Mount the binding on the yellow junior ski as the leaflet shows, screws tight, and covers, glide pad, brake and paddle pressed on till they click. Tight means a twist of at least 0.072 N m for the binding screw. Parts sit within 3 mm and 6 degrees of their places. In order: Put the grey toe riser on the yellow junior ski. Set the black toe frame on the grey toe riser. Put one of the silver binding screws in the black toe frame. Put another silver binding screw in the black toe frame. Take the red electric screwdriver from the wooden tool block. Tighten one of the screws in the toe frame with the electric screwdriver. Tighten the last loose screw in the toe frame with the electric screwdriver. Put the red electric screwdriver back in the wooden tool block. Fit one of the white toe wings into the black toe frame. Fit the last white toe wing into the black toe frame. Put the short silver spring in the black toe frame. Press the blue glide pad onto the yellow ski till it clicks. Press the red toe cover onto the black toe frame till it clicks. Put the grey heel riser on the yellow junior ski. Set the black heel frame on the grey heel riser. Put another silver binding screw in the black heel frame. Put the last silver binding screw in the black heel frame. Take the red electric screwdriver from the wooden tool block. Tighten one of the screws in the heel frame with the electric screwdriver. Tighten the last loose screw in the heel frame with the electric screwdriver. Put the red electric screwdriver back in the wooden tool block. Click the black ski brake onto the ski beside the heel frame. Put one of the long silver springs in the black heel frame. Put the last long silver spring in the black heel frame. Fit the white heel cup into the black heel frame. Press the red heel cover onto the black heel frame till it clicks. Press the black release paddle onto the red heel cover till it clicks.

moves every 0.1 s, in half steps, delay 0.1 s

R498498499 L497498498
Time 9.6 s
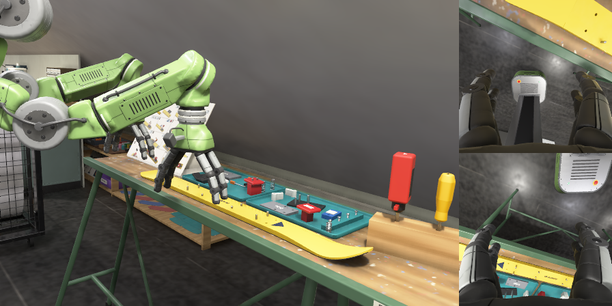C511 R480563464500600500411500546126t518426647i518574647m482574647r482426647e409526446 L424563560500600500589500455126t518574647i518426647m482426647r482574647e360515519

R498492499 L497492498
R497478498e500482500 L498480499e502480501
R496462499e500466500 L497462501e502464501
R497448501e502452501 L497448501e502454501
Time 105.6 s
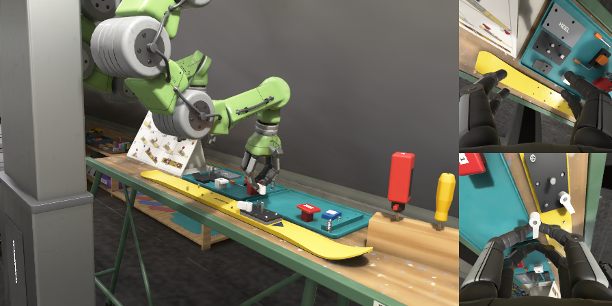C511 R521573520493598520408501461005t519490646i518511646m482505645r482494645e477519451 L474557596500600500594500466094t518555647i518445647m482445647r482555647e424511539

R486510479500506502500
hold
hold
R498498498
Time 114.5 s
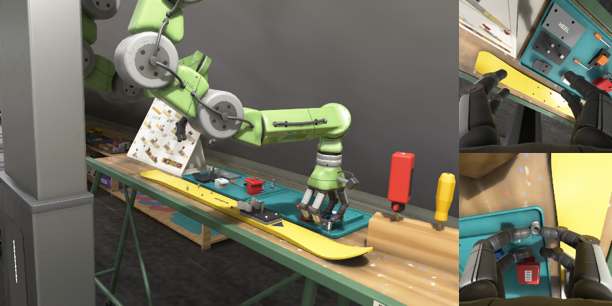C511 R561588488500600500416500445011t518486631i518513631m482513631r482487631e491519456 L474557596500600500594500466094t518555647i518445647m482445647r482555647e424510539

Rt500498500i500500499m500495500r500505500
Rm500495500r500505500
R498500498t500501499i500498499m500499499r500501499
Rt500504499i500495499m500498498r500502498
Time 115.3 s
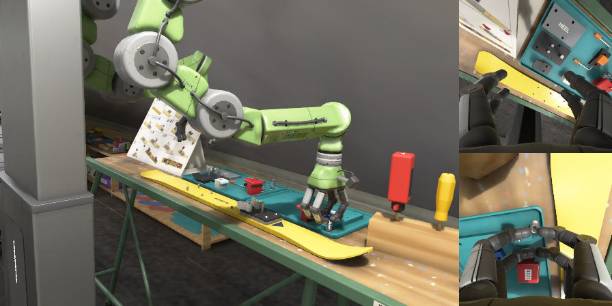C511 R561587488500600500416500445008t518487631i518511631m482507630r482493630e491519456 L474557596500600500594500466094t518555647i518445647m482445647r482555647e424510539

R494482499
R487480502500496500500
R474476509500490500500t500503498
R454472516500482500500
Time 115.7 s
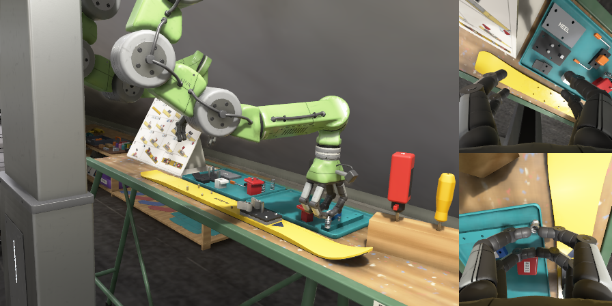C511 R560583489500600500417500444008t518487631i518511631m482507630r482493630e490518455 L474557596500600500594500466094t518555647i518445647m482445647r482555647e424510539

R430470524500474500500
R407466531500466502500
R393468537500462502500
R391474538500462502500
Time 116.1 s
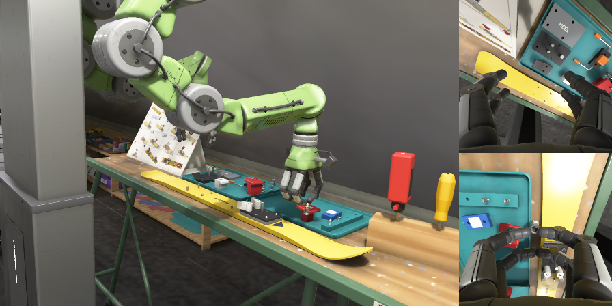C511 R544577494500600500430500428008t518487631i518511631m482507630r482493630e481516452 L474557596500600500594500466094t518555647i518445647m482445647r482555647e424510539

R402482534500464502500
R421488528500470502500e474482477 Le500502500
R441494519502478502500
R457498514502484502500
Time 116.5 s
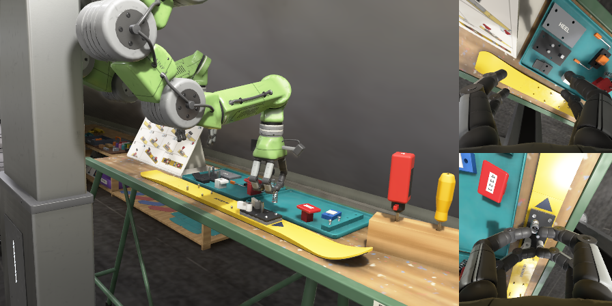C511 R526573501501600500449500414008t518487631i518511631m482507630r482493630e472514446 L474557596500600500594500466094t518555647i518445647m482445647r482555647e424510539

R470500509500490502500e493512493
hold
R496500501
hold
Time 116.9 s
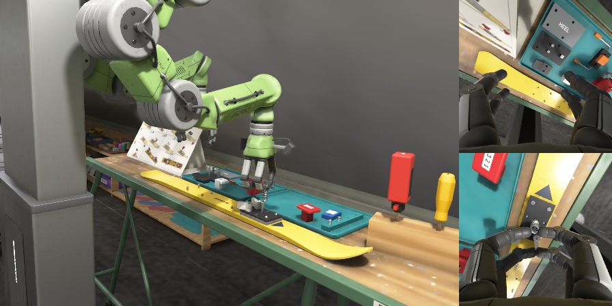C511 R521573503500600500454500411008t518487631i518511631m482507630r482493630e471514444 L474557596500600500594500466094t518555647i518445647m482445647r482555647e424511539

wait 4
R498500498
hold
hold
hold
R494500499
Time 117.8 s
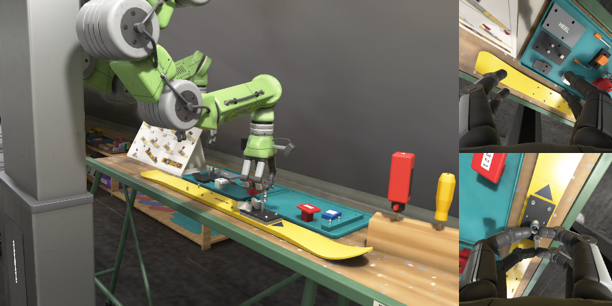C511 R521574503500600500454499411008t518487631i518511631m482507630r482493630e471514445 L474557596500600500594500466094t518555647i518445647m482445647r482555647e424511539

R490500500502498498500
R490502500
R494504499
R498506500
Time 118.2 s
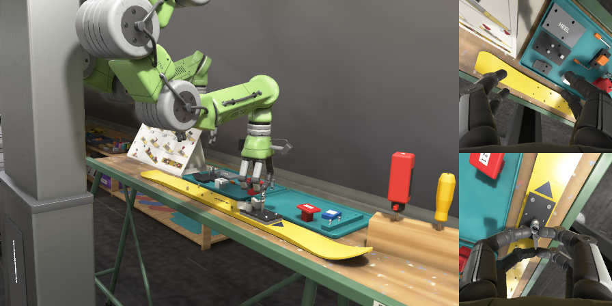C511 R519574503500600500455500411008t518487631i518511631m482507630r482493630e470515443 L474557596500600500594500466094t518555647i518445647m482445647r482555647e424511539

R500508500
R500508498
R500508498
R498508498
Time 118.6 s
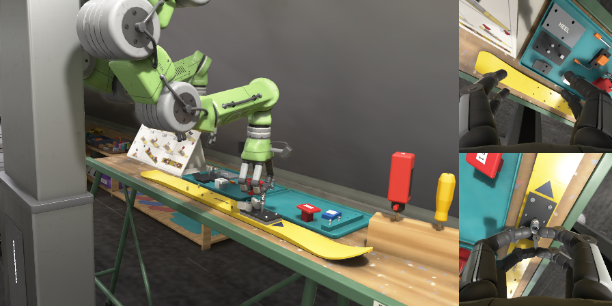C511 R520576503500600500455500411008t518487631i518511631m482507630r482493630e470515444 L474557596500600500594500466094t518555647i518445647m482445647r482555647e424511539

R498508498
R500508498
R500508498
R498508498
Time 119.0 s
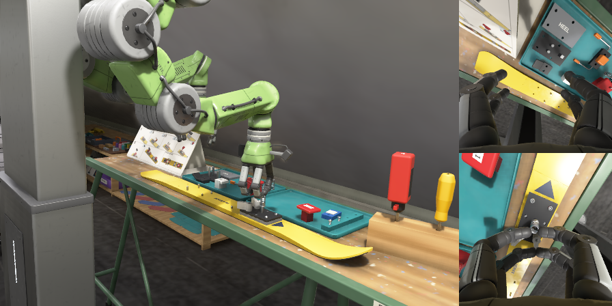C511 R520578503500600500455501411008t518487631i518511631m482507630r482493630e470516444 L474557596500600500594500466094t518555647i518445647m482445647r482555647e424511539

R498508498
R500508498
R500508498
R498508498
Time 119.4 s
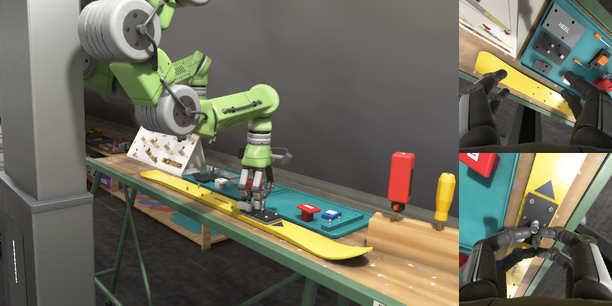C511 R520580503500600500455500411008t518487631i518511631m482507630r482493630e470517443 L474557596500600500594500466094t518555647i518445647m482445647r482555647e424511539

R498508498
R498508498
R498510498
R498508500
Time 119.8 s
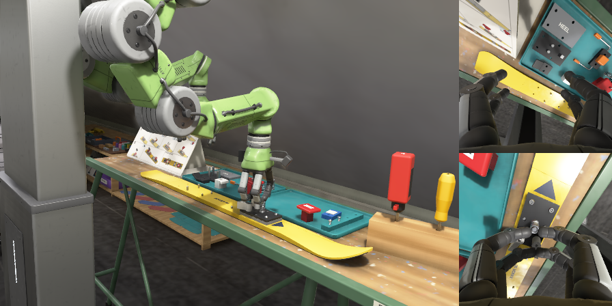C511 R520582503500600500455501411008t518487631i518511631m482507630r482493630e470517443 L474557596500600500594500466094t518555647i518445647m482445647r482555647e424511539

hold
R498502498
hold
Rt500502500i500495497
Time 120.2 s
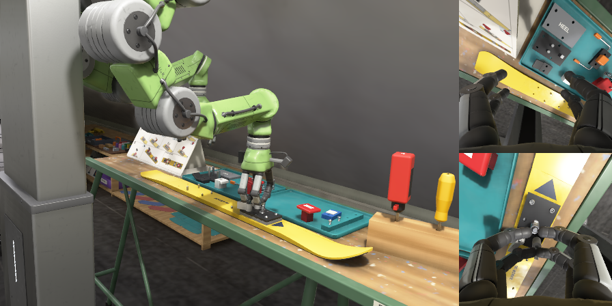C511 R520582503501600501455501411008t518488630i518512631m482507630r482493630e470518443 L474557596500600500594500466094t518555647i518445647m482445647r482555647e424511539

Rt500501500i500497499m500499500r500501500
R498500498t500499500i500500501m500501500r500499500
R498498498i500501500
Rt500498500i500502500m500502500r500498500
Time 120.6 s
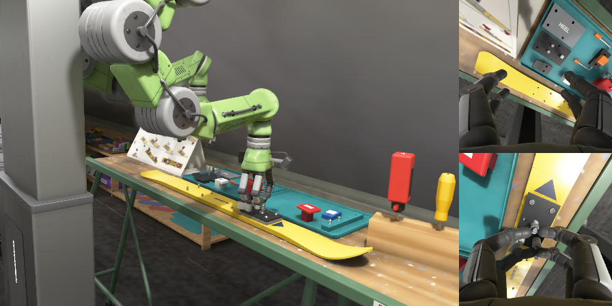C511 R520582503500600500455501411009t518487630i518512631m482508630r482493630e470518443 L474557596500600500594500466094t518555647i518445647m482445647r482555647e424511539

Rt500497500i500503500m500503500r500497500
R498496498t500493500i500507500m500510500r500490500
R500486498t500490500i500510500m500514501r500486501
R502472500500502500500t500493501
R523470506500504502500t500497500
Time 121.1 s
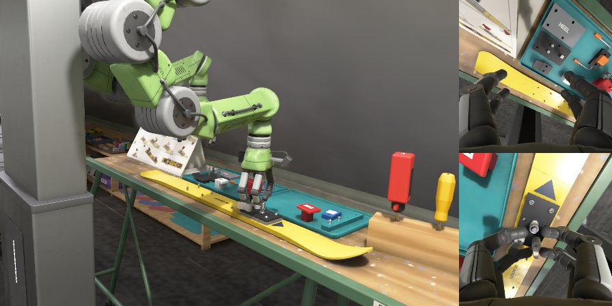C511 R520581503500600501455501411022t518480631i518518631m482516630r482484630e470517443 L474557596500600500594500466094t518555647i518445647m482445647r482555647e424511539

R550476514501508504500m500503500r500497500
R579484521503512507500
R601490525505514507500
R613496527505516507500
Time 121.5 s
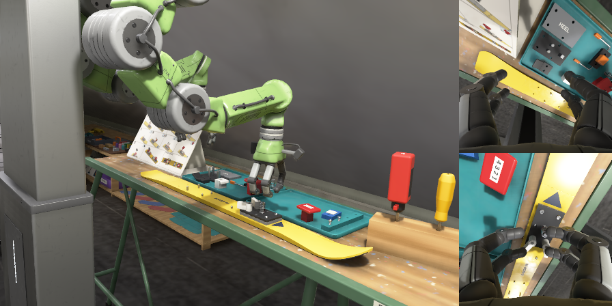C511 R529576505497600502450500413030t518477631i518523631m482523631r482477631e476516450 L474557596500600500594500466094t518555647i518445647m482445647r482555647e424511539

R615498528505518507500
R609498529505516505500
R601498525506516503500
R586500520506514503500
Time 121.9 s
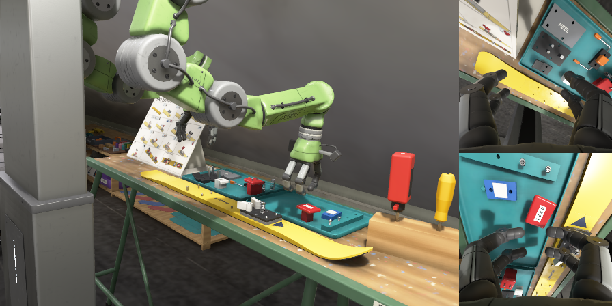C511 R553576512491600505441499420030t518477631i518523631m482523631r482477631e495514463 L474557596500600500594500466094t518555647i518445647m482445647r482555647e424511539

R566502517504510501500
R544506512504506501500
R531510508502506498500
R518508503502504498500
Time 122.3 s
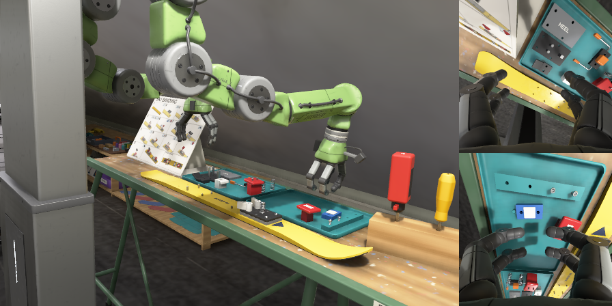C511 R568577516489599508435499424030t518477631i518523631m482523631r482477631e509511470 L474557596500600500594500466094t518555647i518445647m482445647r482555647e424511539

R506504501
hold
hold
R498498500500502500500
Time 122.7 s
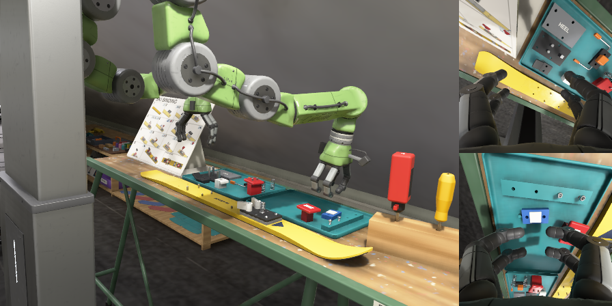C511 R570578516489599509433500426030t518477631i518523631m482523631r482477631e511511470 L474557596500600500594500466094t518555647i518445647m482445647r482555647e424511539

R498498498500516500500
R501498496500532500500
R501500494500548500500
R503500494500562500500
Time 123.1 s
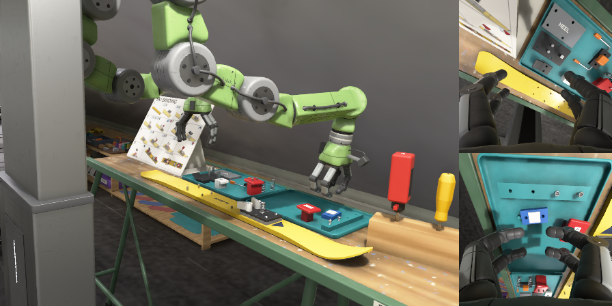C511 R571578516490599510425500434030t518477631i518523631m482523631r482477631e510512470 L474557596500600500594500466094t518555647i518445647m482445647r482555647e424511539

R501500492500576500500
R503500493500588500500
R503500493500592500500
R503500493500594498500
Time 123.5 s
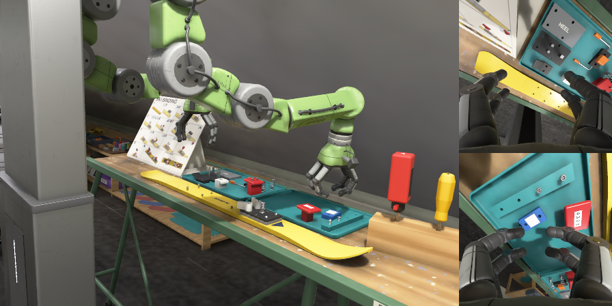C511 R572578515497599514402500480030t518477631i518523631m482523631r482477631e507516467 L474557596500600500594500466094t518555647i518445647m482445647r482555647e424511539

R501500492500594500500e483512495
R503500493500594500500e488506498
R505500495500594500500
R505500495500594500500
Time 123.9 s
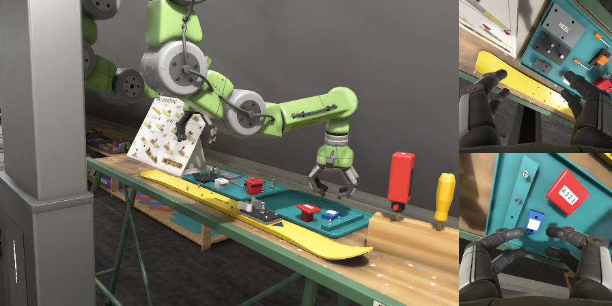C511 R573578514506599512411500546030t518477631i518523631m482523631r482477631e503519466 L474557596500600500594500466094t518555647i518445647m482445647r482555647e424511539

R505498495500594500500
R503500494500592500500
R503500494500592500500
R503500493500594500500
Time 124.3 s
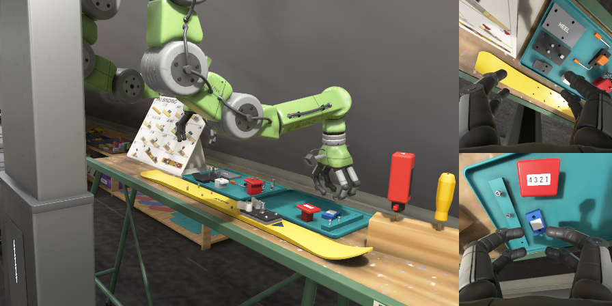C511 R575579513513599506460500592030t518477631i518523631m482523631r482477631e502521466 L474557596500600500594500466094t518555647i518445647m482445647r482555647e424511539

R505500493500594500500
R505500495500592500500
R505500495500584500500
R503500494500572500500
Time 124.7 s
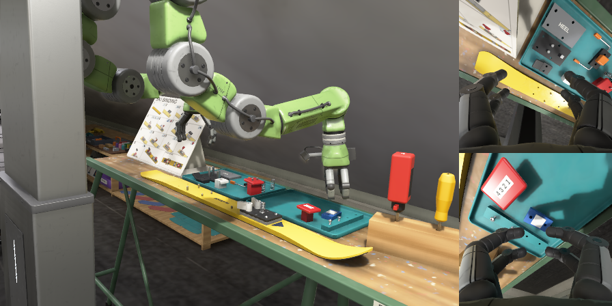C511 R576579511513599496526500597030t518477631i518523631m482523631r482477631e504521469 L474557596500600500594500466094t518555647i518445647m482445647r482555647e424511539

R503502494500556500500
R501502496500542500500
R500512498500524500500
R498526500
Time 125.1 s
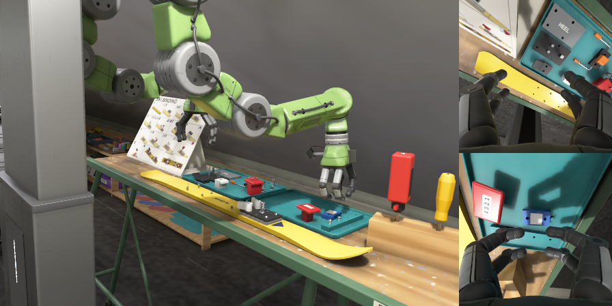C511 R577580510510599491564500577030t518477631i518523631m482523631r482477631e507520471 L474557596500600500594500466094t518555647i518445647m482445647r482555647e424511539

R498536500
R498538498
R498532498
R498524498
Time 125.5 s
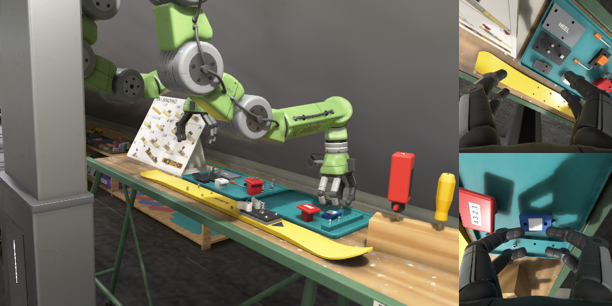C511 R577587510510599490567501575030t518477631i518523631m482523631r482477631e508522472 L474557596500600500594500466094t518555647i518445647m482445647r482555647e424511539

R498514500
hold
hold
hold
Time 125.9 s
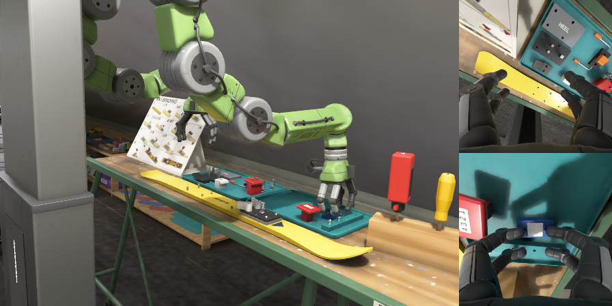C511 R577590510510599491567500575030t518477631i518523631m482523631r482477631e508523472 L474557596500600500594500466094t518555647i518445647m482445647r482555647e424511539

hold
R500498498500500498500
R502500498
R500504498
R498504500
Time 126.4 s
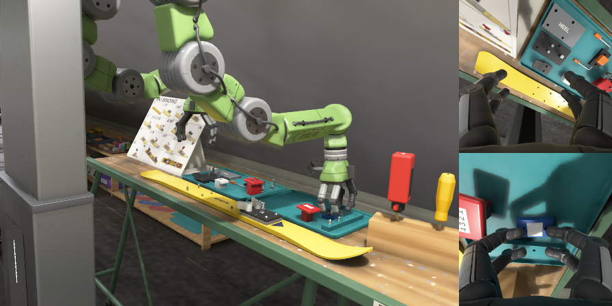C511 R577590510511599491567500575030t518477631i518523631m482523631r482477631e507523472 L474557596500600500594500466094t518555647i518445647m482445647r482555647e424511539

R498502500
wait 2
Rt500506500i500495500m500495500r500505500
hold
Rm500495500r500505500
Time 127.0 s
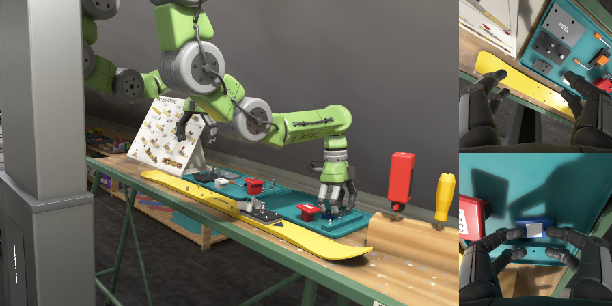C511 R577591510511599491567500575028t518478630i518522630m482522631r482478631e508523472 L474557596500600500594500466094t518555647i518445647m482445647r482555647e424511539

Rt500498501i500495501m500495500r500505500
Rm500495500r500505500
Rt500497500i500495500m500495500r500505500
Ri500499500m500495500r500505500
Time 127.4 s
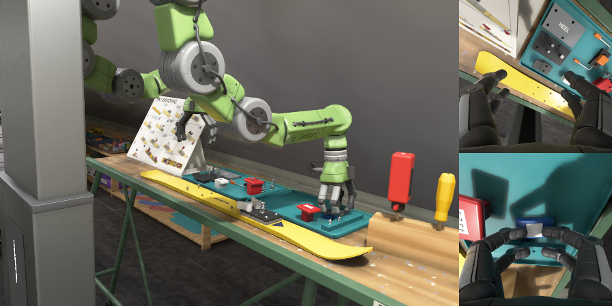C511 R577591511511599491567500575020t518481631i518516631m482516631r482484631e508523472 L474557596500600500594500466094t518555647i518445647m482445647r482555647e424511539

Ri500501500m500495500r500505500
Rm500495500r500505500
Rm500495500r500505500
Rm500495500r500505500
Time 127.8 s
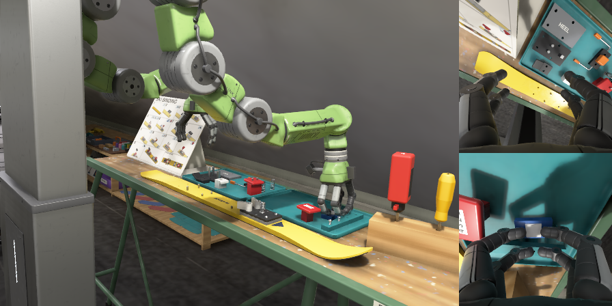C511 R577591511511599491567500575020t518480630i518516630m482510631r482490631e508523472 L474557596500600500594500466094t518555647i518445647m482445647r482555647e424511539

Rt500503500i500499500m500499499r500501499
Rt500505499i500496498m500497497r500503497
hold
R498496498t500505499i500494498m500496498r500504498
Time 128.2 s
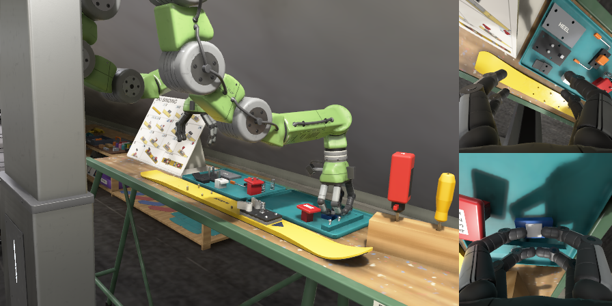C511 R577591510511599491567500575019t518481630i518516630m482507630r482493630e508523472 L474557596500600500594500466094t518555647i518445647m482445647r482555647e424511539

R498490498
R500484500t500504499
R500480500
R496476499500496500500
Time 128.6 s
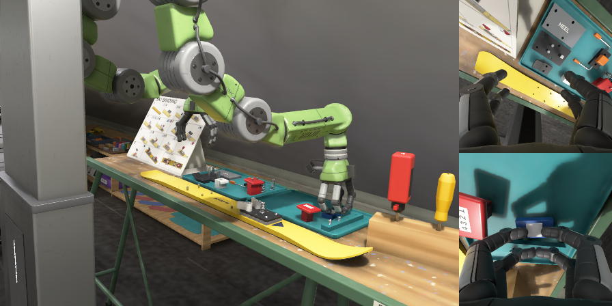C511 R577589510511599491567500575018t518482631i518516631m482506630r482494630e507523471 L474557596500600500594500466094t518555647i518445647m482445647r482555647e424511539

R490466500500490500500t500503499i500495498m500498499r500502499
R479462502500478500500
R467464504500462500500
R450470505500444500500t500503498
